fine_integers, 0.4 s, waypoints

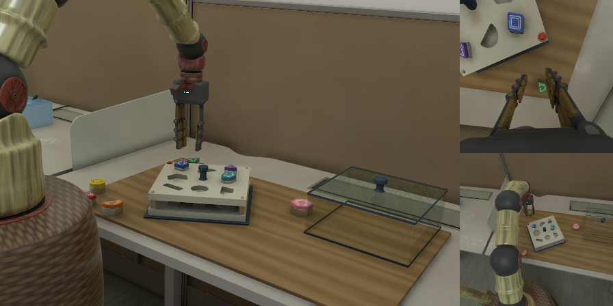R 643 369 111, -1 0 -100, -51 86 0, 42. Base. Camera -144 -891 564, 57 76 -31, 81 -58 4
64307,36850,11121,8237,-30242,32,4169,0,0,0

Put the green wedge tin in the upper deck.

68263,41315,7048,9556,-29885,-14,4169,13,-12,0
